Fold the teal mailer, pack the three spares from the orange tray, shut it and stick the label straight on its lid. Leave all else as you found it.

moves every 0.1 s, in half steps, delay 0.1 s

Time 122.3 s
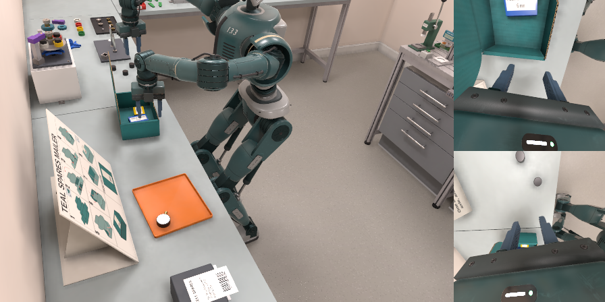C539 R415685626500600500584500555040e444629695 L448700529499600500598501518060e507628482

L526502400499512498500
L523504398500512500500e562510467
L523504398502512499500e561508473
L523502398499512498500e558510477
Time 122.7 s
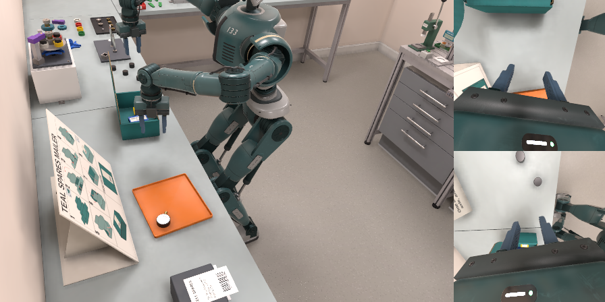C539 R415685626500600500584500555040e444629695 L454701507499600500600501509060e522631474

L523504398499512498500e551514481
L521504399500512500500e549510485
L523504398500512500500
L523502398500512500500
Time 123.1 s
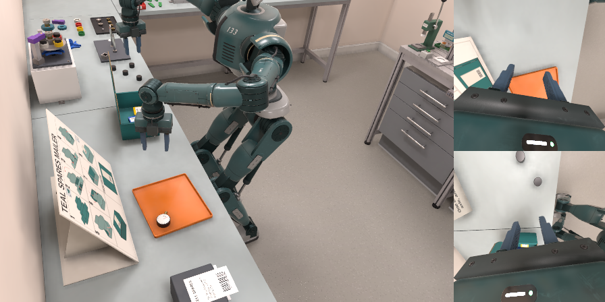C539 R415685626500600500584500555040e444629695 L459702485500600500600500499060e533634471

L523504398499512498500
L521504399500512500500
L521504399500512500500
L523502398498512501500
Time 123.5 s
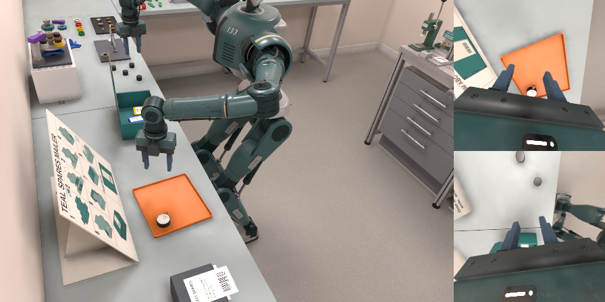C539 R415685626500600500584500555040e444629695 L464702462500600501600500490060e538637469

L523504398498512501500
L523504398500512500500e488504500
L519502404500512500500e480500502
L512500442
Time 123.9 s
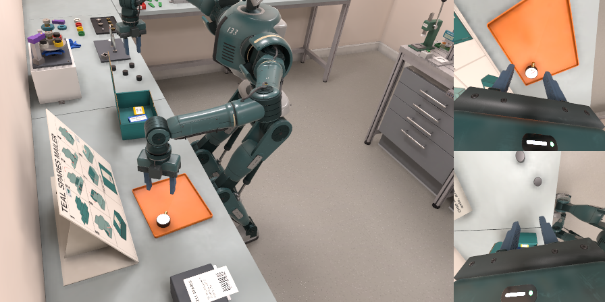C539 R415685626500600500584500555040e444629695 L469703442500600501598500483060e538638469

hold
L499500498
hold
hold
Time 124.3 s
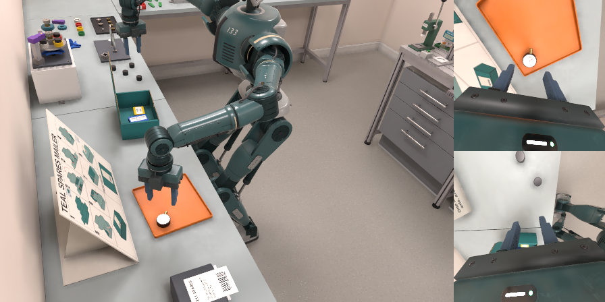C539 R415685626500600500584500555040e444629695 L470703435500600500598501480060e536638470

hold
L501532497
L500562493
L500576493
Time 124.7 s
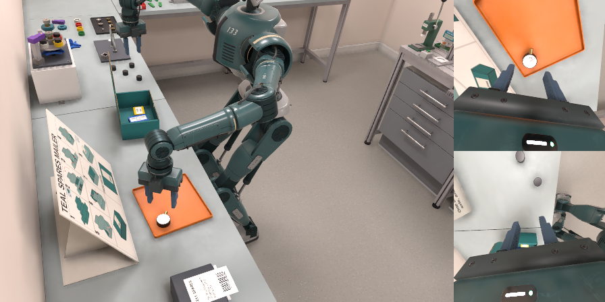C539 R415685626500600500584500555040e444629695 L470708434500600500598500480060e536639470

L501570497
L502554499
L500536500
L500528500
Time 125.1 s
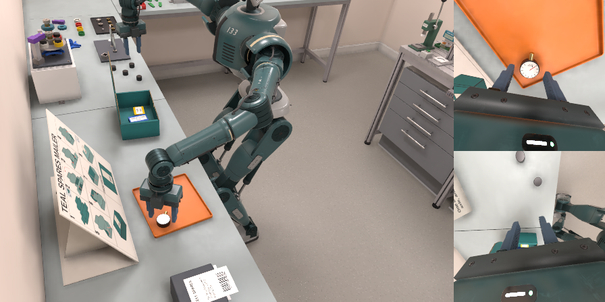C539 R415685626500600500584500555040e444629695 L470722433500600500598500480060e532645470

L500526500
L500516500
L500506500
hold
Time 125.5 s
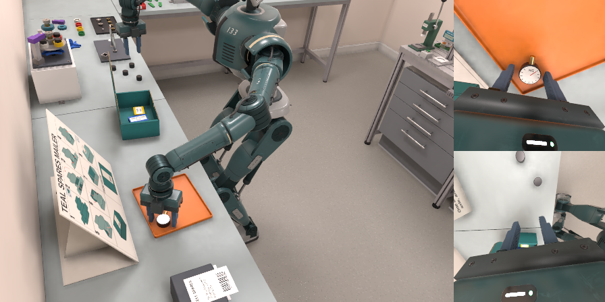C539 R415685626500600500584500555040e444629695 L470726433500600500598500480060e531646470

L500500500500500500471
hold
hold
hold
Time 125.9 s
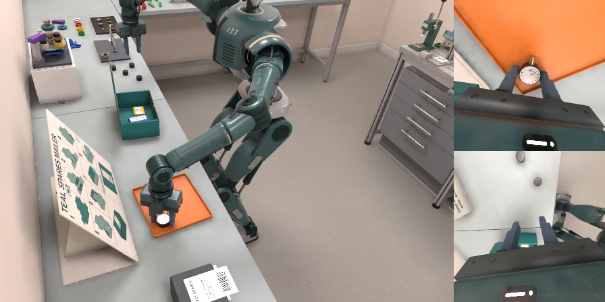C539 R415685626500600500584500555040e444629695 L470726433500600500598500480042e531647470

hold
hold
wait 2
L500454500
L498412504
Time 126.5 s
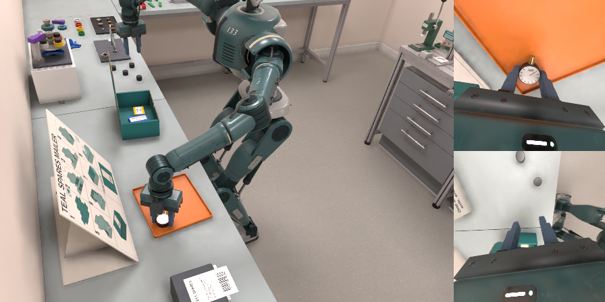C539 R414685626500600500584500555040e444629695 L470722433500600500598500480040e532645470

L495404526500498500500
L490424553499496498500e522464498
L483454576499494498500e516472500
L480480594502492499500e507482500
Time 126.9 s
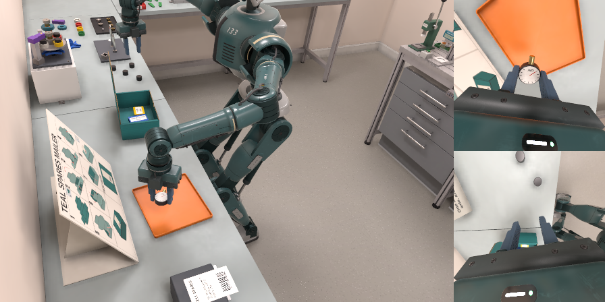C539 R415685626500600500584500555040e444629695 L468706441500600499598500482040e537639469

L479494604502490499500e503490501
L477494605500490500500
L479494604500492500500
L477494602500492500500
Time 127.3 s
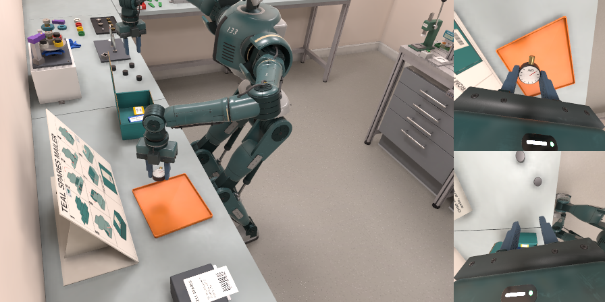C539 R415685626500600500584500555040e444629695 L463705463500600499599500489040e537636470

L476494603503492501500
L476494603503492501500e466486509
L479496604500492500500e461480512
L479494604500492500500
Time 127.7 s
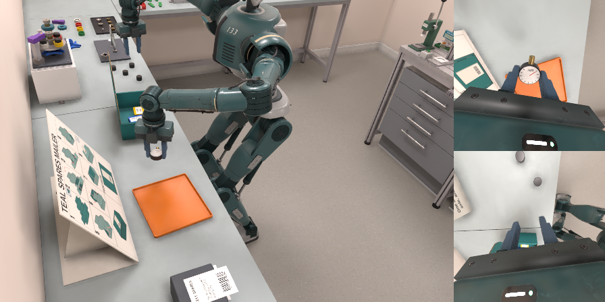C539 R415685626500600500584500555040e444629695 L458703486500600500600500495040e531634471

L477494602500490500500
L477496602500490500500
L477494602500492500500
L477494602500492500500e435482535
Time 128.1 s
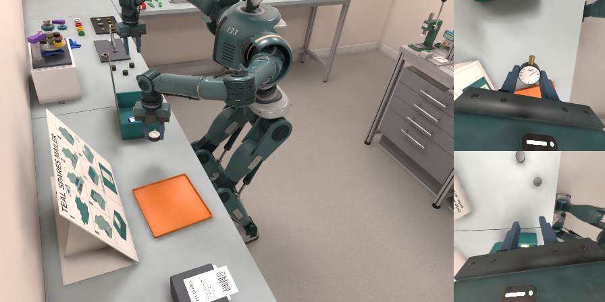C539 R415685626500600500584500555040e444629695 L453702509500600500600500501040e520631475

L472494601501492502500
L468496598501492502500
L460498596
L455504592500498500500
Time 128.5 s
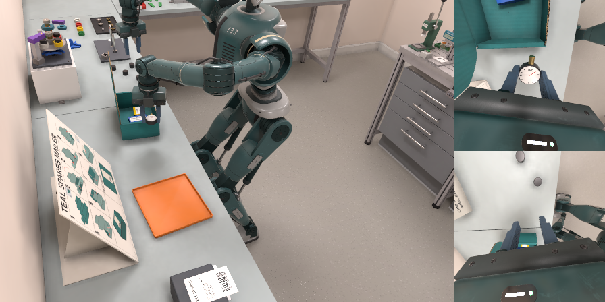C539 R415685626500600500584500555040e444629695 L447701531500600500600500507040e505628483

L456528578
L463558559e446526549
L476584531e463540532
L489594509e479548515
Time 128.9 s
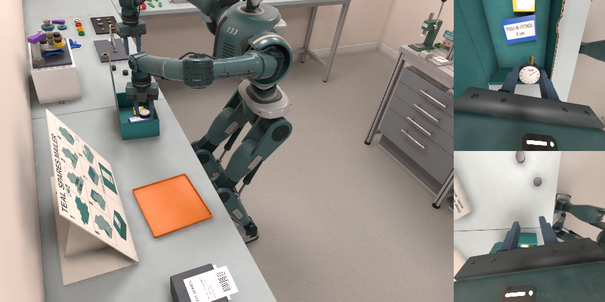C539 R415685626500600500584500555040e444629695 L438710546501600500600499508040e490632496

L497572499e490536506
L501540497
L501522497
L502520499
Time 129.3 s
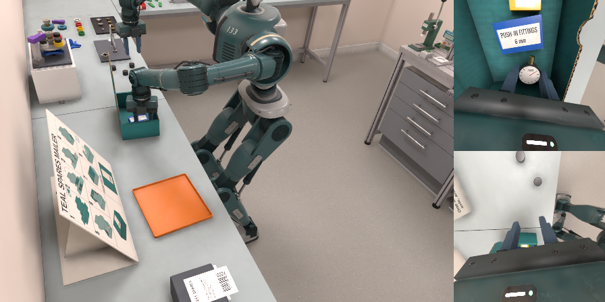C539 R415685626500600500584500555040e444629695 L437723546500600500600500508040e487639498

L500514500
hold
hold
hold
R513494471486508492505 L499500498500500500513
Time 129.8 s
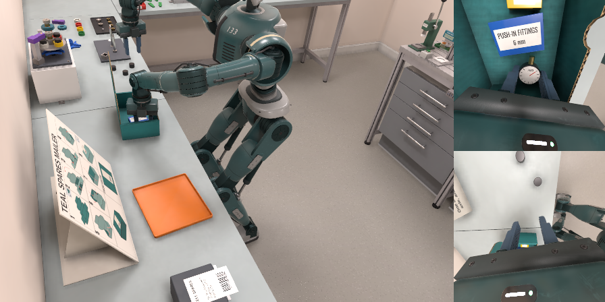C539 R415685626500600500584500555040e444629695 L437725546500600500600500508040e486641498

R526486442472516484500 L499494498
R530484430466520483500 L500462500
R532482429465520484500 L500426500500500500493
R531482432465518484500 L502404499
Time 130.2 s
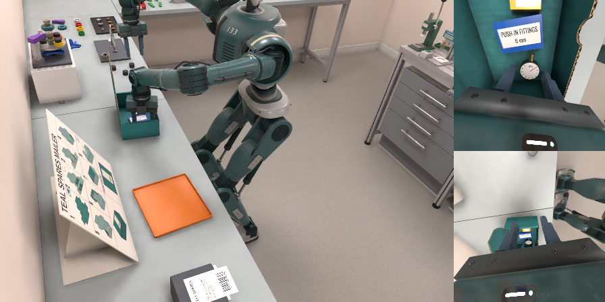C539 R421682612510597476590501543045e443631695 L437717546500600500600500508051e488637497

R528482439467516485500 L502398496503498501500
R517488462479510489500 L510400485514490503500
R506496487491504496500 L520406467526482505500e569470440
L531418451535478507500e593484425
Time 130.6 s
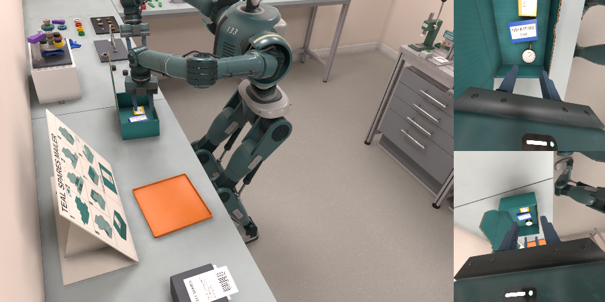C539 R424679604514591461594500535045e443633695 L439698544498600507599502513045e493629493

L538428442539476507500
L539434437540474509500
L537438438537476508500
L523462461524486504500
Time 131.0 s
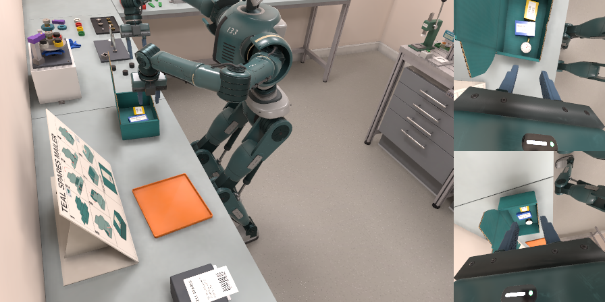C539 R425679604514591460594501535045e444633696 L447682531487593533595502531045e516629477

R500500500 L506488487
hold
hold
hold
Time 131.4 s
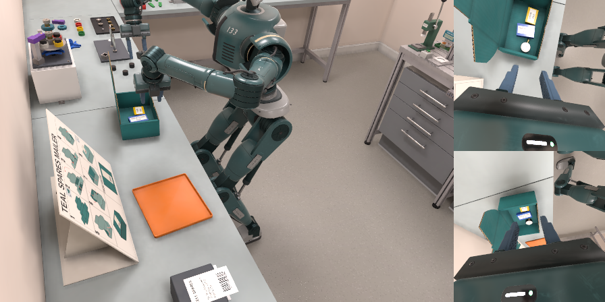C539 R425679604514591460594501535045e444633696 L449679528484591539594501535045e525631473

B499501499
B494505495
B487512489
B482517484
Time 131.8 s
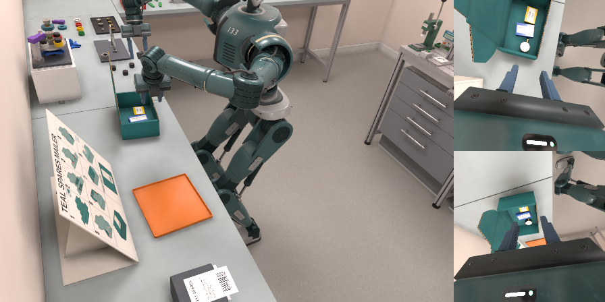C539 R426680604514591460594501534045e445633696 L449679528485591539594501534045e525631473

B483516485
B491509491
hold
hold
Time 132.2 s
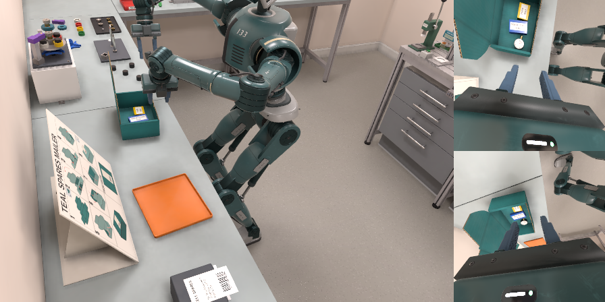C539 R434679605512591460595501531045e457633696 L455679528486591540595501530045e528631470

hold
hold
hold
hold
R456498485 L460498487
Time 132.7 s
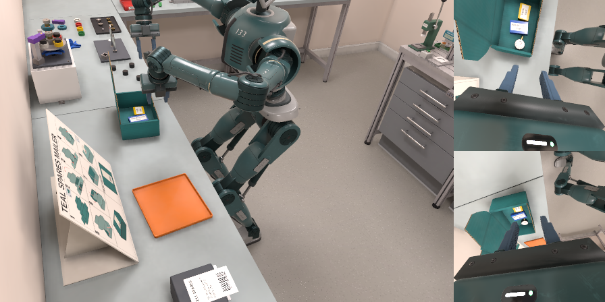C539 R434679605513591460595501531045e457633696 L454679528486591540595501531045e527631470

R410494470 L420494476
R390494464 L403496470
R393494466 L405496471
R395492465e464496417 L406492472
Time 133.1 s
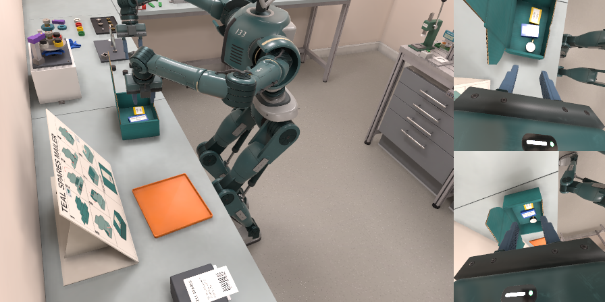C539 R415678599513591460595500531045e448633682 L438678523487591540595500530045e514632477

R400494467e469496414 L412494474500498500500
R437498480 L443498483
R478500495 L480498494
hold
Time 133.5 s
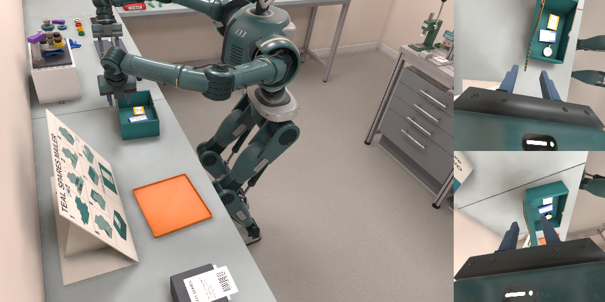C539 R399678594514591460595500531045e444633670 L423677518487591540595499531045e505632483

hold
hold
hold
hold
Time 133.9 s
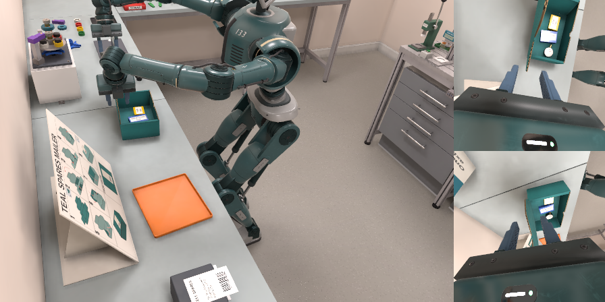C539 R399677594513591460595501531045e444633670 L423677518487591540595500531045e505632483

R499498498
R497498499
hold
hold
hold
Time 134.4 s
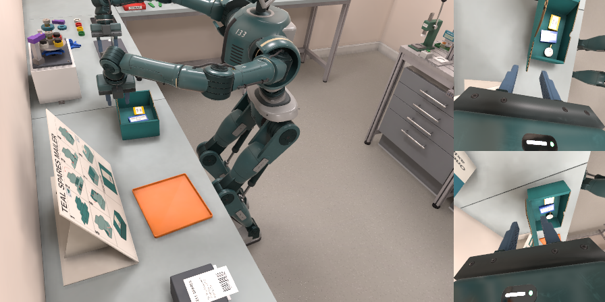C539 R399677594513591460595501531045e444633670 L423677518487591540595500531045e505632483

R505526490499500503485 L498528513499500503485
R510550478 L496552524e497516499
R510552478 L495552522499500503500e496514500
R507536484498500501500 L496534516
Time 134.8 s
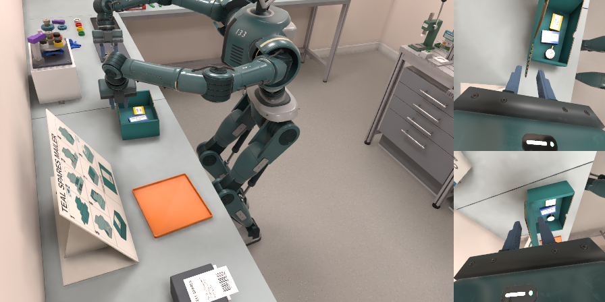C539 R400685590512591459595502531030e443636669 L422685522485591540595502531030e504635483

R503520493 L498518508
hold
L500500500
R500498500500500500470 L500498500500500500470
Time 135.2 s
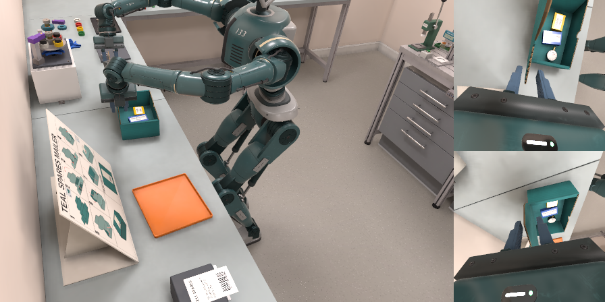C539 R401687590511590459595503531030e443637669 L422687523485591539595502531030e504635483

hold
R500500500 L500500500
hold
hold
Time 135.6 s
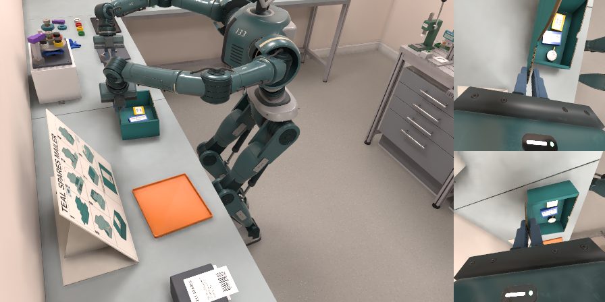C539 R401687590511590459595503531003e443637669 L422687523485591539595503531006e504635483

hold
hold
hold
R508500502503520501500 L507500503497480499500
R515500502504540502500 L515502505496460500500
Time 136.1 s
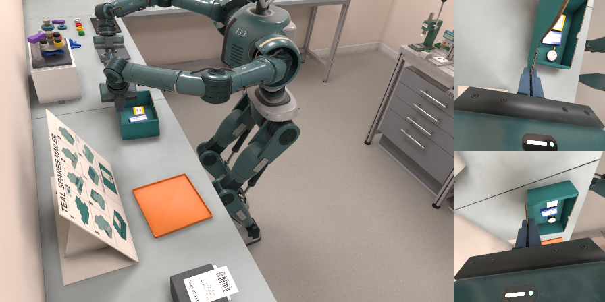C539 R401687590510590459596502529002e444636671 L422687523484591539594503533002e505635482

R518502503507548503500 L519502508495452499500
R519502500507548503500 L517502509492452495500
R519502500508548502500 L515502510491452496500
R519502500507548500500 L513502511491450496500e506464506
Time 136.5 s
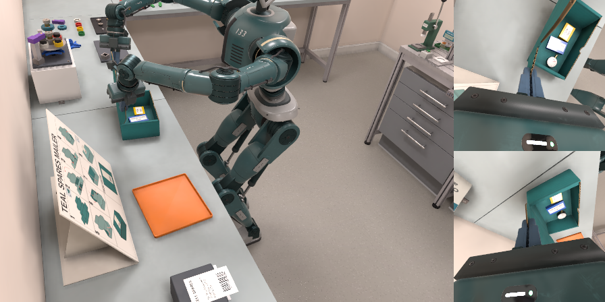C539 R404687590496591459600504498002e446633676 L425687524473591531580503560002e510632479

R518502499509548499500e505468492 L513504511492450495500e498462513
R517504497509548499500e502464485 L512504512491452493500
R517504494511548498500 L512504512493452492500
R517504494510548497500 L510504513493452492500
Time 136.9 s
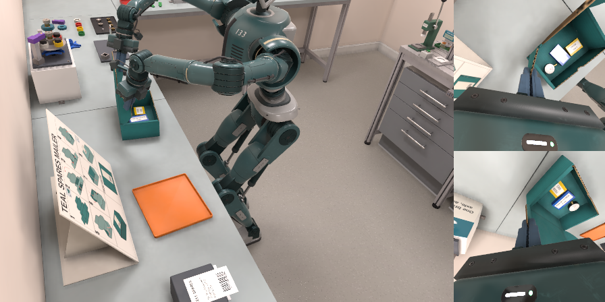C539 R408688590483592466593504463002e447628677 L428687527466592517553504585002e511625480

R517504494510548497500 L510504513494452490500
R516506492509548495500 L509506515494450490500
R516508492509548492500 L508506514496450489500
R514508492511548491500 L508508514496452486500
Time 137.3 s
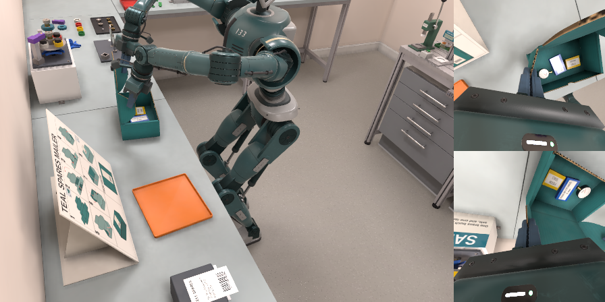C539 R411687588475594475574502432002e447623672 L430687531465594505519502598002e508620485

R514510492510550489500 L508510514498452485500
R516514492507548489500e495484454 L509514515499452487500
R528524497503544493500 L521524520501454495500
R539538502497540502500 L533536520501460506500
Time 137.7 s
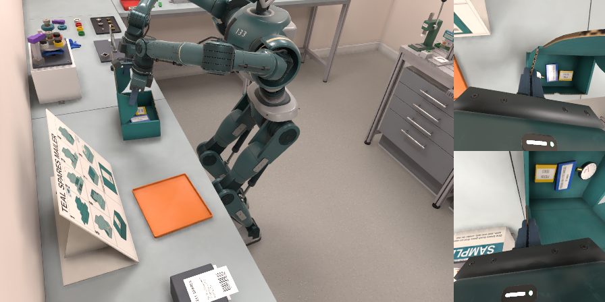C539 R414687585472595486545500411002e446619664 L430687534470595495484500599002e503616491

R543550509491526517500 L540550516496474521500
R537560515489512528500 L538558510492488530500e500494504
R526562512487504533500 L528560504491496536500
R516556511487502533500 L520552502491498536500
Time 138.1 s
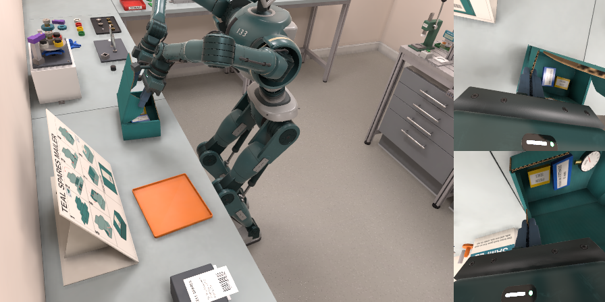C539 R423693586453587485528498404002e447617663 L438693539453587485466498594002e503613493

R509540507491502520500 L512534500495498522500
hold
L500508496
hold
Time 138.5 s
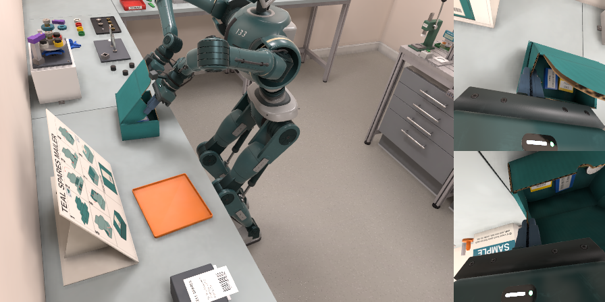C539 R425699586437575479528497404002e445621662 L440699540437575480467497594002e500617493

R498512504500500496520
hold
R496508500500500496500
hold
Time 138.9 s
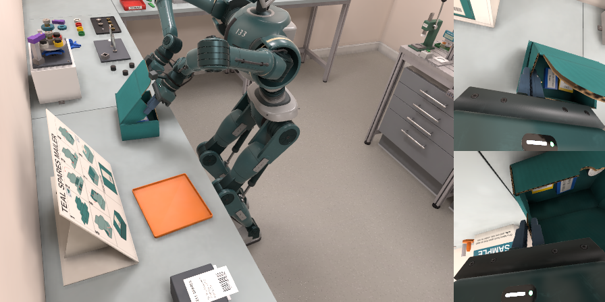C539 R425700587438576479528497404014e445622662 L440699539437575480466496594002e501617493

R503496501500500500508
R519474508500500500500e510476508
R533456513498498501510
R523462512496484512500
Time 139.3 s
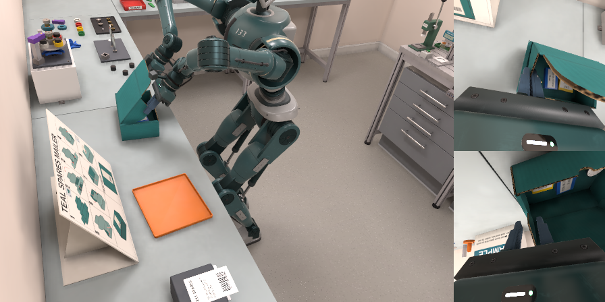C539 R427698588439576479528496404030e446620663 L440699539437575480466496594002e501617493

R504482507492468521500
R495490508489458528500e510540578
R497490507489460528500e511560589
R499494505491470520500e514554571
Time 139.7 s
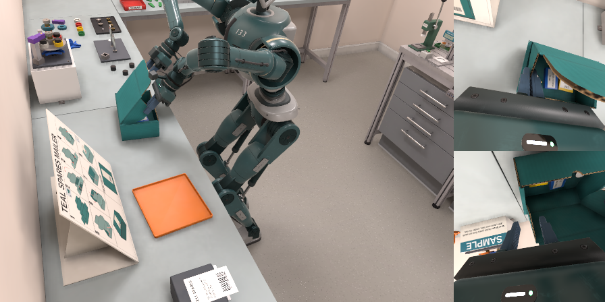C539 R429693590435566463547496412040e448621675 L440699539437576481466496594002e501617493

R498496504494482513500
R498496501496486509500e512528535
R500498500496486509500
R504498495495486508500e513562541
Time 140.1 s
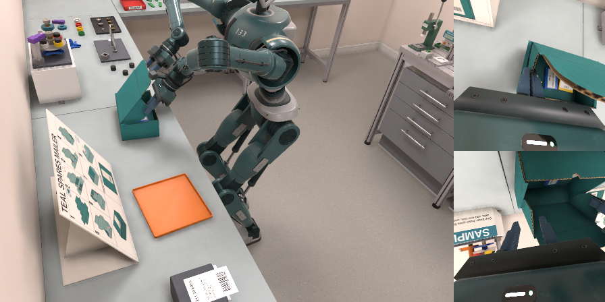C539 R429691591436556447563499422040e452632688 L440699539437575481466496594002e501617493

R503496498495486508500e524608556
R499496503496488509500e535620558
R496496505496488509500e542608547
R496496505496488509500e544588539
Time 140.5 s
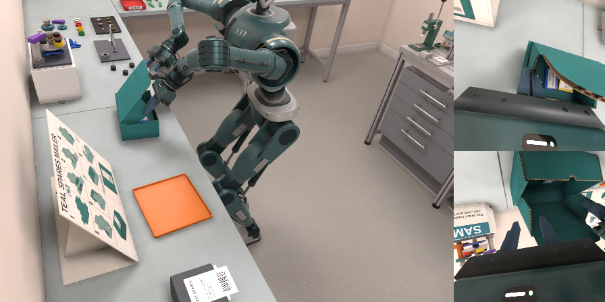C539 R430691591438551441569501428040e456649697 L440699539437576480466496594002e501617493

R494496506496488512500e542566531
R496496505496488512500e536546525
R498496504496488509500e532530523
R499494503495482510500e535522523
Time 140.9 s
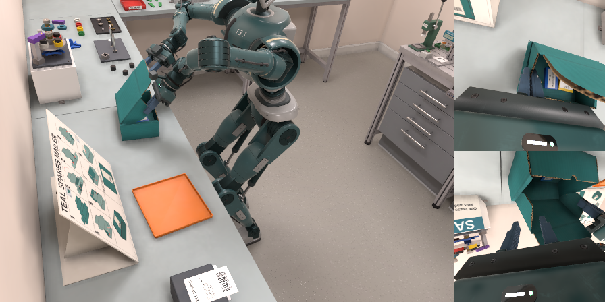C539 R429690592440545434576505435040e465664704 L440699539437575480466496594002e501617493

R500490504491472520500e543510533
R501486506489462528500e543494537
R501484506490458530500e536484532
R501482502489460525500e520478521
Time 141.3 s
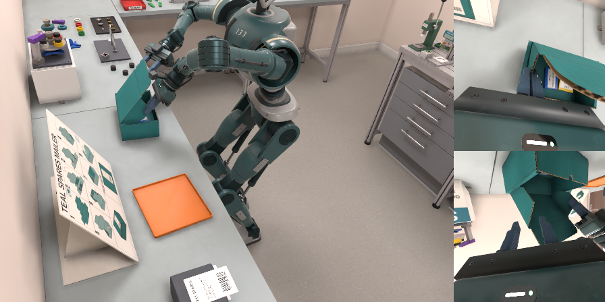C539 R429687594452531418588515454040e475665712 L440699539437575480466496594002e501617493

R502484499490466522500
R502484499491472520500
R501486497491474517500
R500484496491472520500
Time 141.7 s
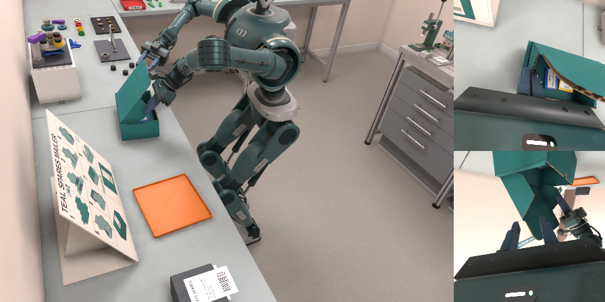C539 R430684594467520408593526473040e475659713 L440699539437575480466496594002e501617493

R502484496490470522500e473458486
R504484495491466524500e469464479
R503482493489462525500e467472476
R506484494490458527500e460470468
